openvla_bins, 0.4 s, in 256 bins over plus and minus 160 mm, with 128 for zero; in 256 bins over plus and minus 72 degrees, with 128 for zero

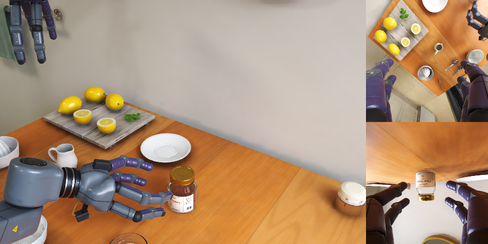R -70 151 812, 81 16 56, -44 -46 77, 90, tips 22 -55 176, 22 54 176, -22 54 176, -22 -54 176. L -359 -192 887, 0 86 51, 16 50 -85, 151, tips 22 88 176, 22 -88 176, -22 -88 176, -22 88 176. Camera 620, 0 -86 -51

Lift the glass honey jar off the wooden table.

132 129 130 128 128 128 152 128 128 128 128 128 128 128 128 128 128 128 128 128 128 128 128 128 128 255 128 128 128 128 128 128 128 128 128 128 128 128
